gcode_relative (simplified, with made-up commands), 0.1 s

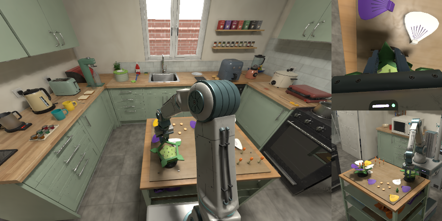R 490 126 114, 1 0 -100, 27 -96 0, 33. Base. Camera 11 145 707, 81 -5 -59, -6 -100 0

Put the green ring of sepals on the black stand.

G91 G1 X0.0 Y0.0 Z0.0 A0.0 B0.0 C0.0 S0.0
